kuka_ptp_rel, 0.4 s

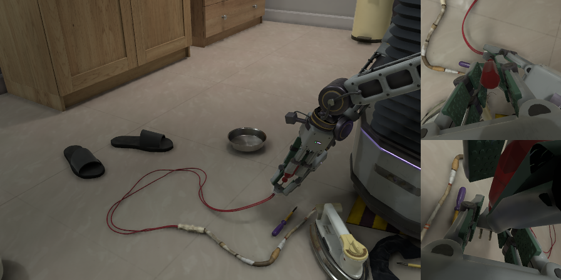R joints -7 -6 4 54 -18 7 -19, 485 -205 107, 81 3 -59, 30 -88 37, 33. L joints 39 -6 -91 45 44 -38 33, 472 -174 186, 19 -32 -93, -54 -82 17, 26. Torso joints 18. Camera 1084 489 756, -41 -77 -49, -88 48 -2

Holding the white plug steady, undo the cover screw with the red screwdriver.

R: GRIP(0.8)
L: PTP_REL {A1 0.76, A2 0.13, A3 -1.50, A4 0.19, A5 1.49, A6 0.63, A7 30.89}
L: GRIP(0.0)
